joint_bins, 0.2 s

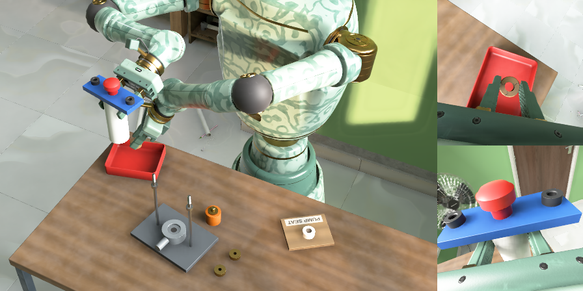R joints 94 31 -77 121 55 -109 -66, 585 -83 354, 95 6 -31, 6 -100 -1, 48. L joints 107 -9 -120 91 -130 45 56, 450 -178 91, 33 -45 -83, -80 -60 0, 31. Torso joints 303. Base. Camera 1299 878 1394, -53 -47 -70, -67 74 1

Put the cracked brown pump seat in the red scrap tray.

128 128 128 128 128 128 128 92 121 126 125 122 126 122 123 62 128 128 128 128
